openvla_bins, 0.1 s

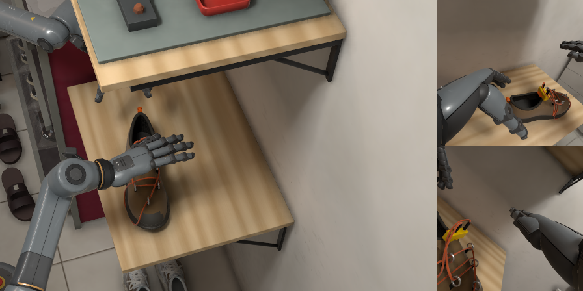R -143 60 1642, 45 35 82, 78 -60 -17, 28, tips 58 103 74, 33 143 96, 6 153 102, -22 144 97. L -232 -124 1773, 6 94 32, -96 14 -23, 96, tips 17 13 122, 29 -106 123, 6 -107 125, -18 -107 121. Camera 1558, 5 -59 -81

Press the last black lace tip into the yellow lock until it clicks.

done
